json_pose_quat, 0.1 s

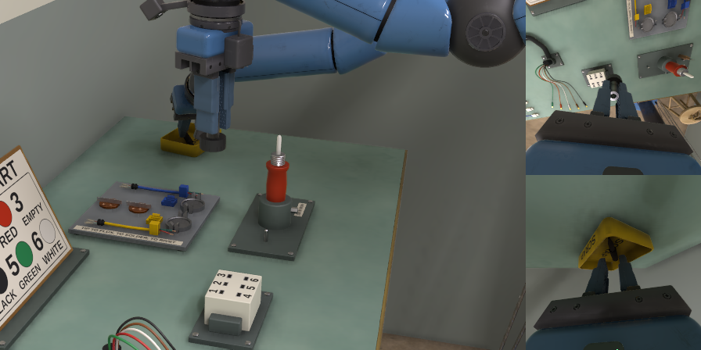R 565 -601 35, 5 -64 -77, 100 7 0, 23. L 624 -85 239, 0 0 -100, -75 -66 0, 16. Base. Camera 816 876 593, -24 -88 -40, -97 24 5
{"right": {"position": [0.565, -0.601, 0.035], "rotation": [0.251, 0.640, 0.687, -0.233], "gripper": 0.023}, "left": {"position": [0.624, -0.085, 0.239], "rotation": [0.001, -0.910, 0.414, 0.000], "gripper": 0.016}, "base": [0.000, 0.000, 0.000]}

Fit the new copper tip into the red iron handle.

{"right": {"position": [0.561, -0.594, 0.067], "rotation": [0.250, 0.648, 0.683, -0.226]}, "left": {"position": [0.623, -0.085, 0.240], "gripper": 0.000}}
